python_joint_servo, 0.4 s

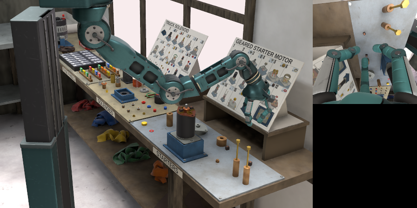R joints -13 43 75 -10 -80 -166, 643 111 201, 0 0 -100, -100 4 0, 32, tips 0 -22 152, 26 15 153, -19 11 153. Torso joints 788. Base. Camera 374 -1474 951, -5 91 -40, 100 6 0
arm.servo_j([-0.226, 0.750, 1.316, -0.170, -1.388, -2.901])
arm.gripper.move(0.032)
arm.move_thumb(0.000, -0.022, 0.152)
arm.move_index(0.026, 0.015, 0.153)
arm.move_middle(-0.019, 0.011, 0.153)
torso.move(0.788)
base.move(0.000, 0.000, 0.000)

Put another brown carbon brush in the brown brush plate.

arm.servo_j([-0.220, 0.706, 1.238, -0.181, -1.269, -2.872])
arm.gripper.move(0.031)
arm.move_index(0.024, 0.013, 0.152)
arm.move_middle(-0.019, 0.011, 0.154)
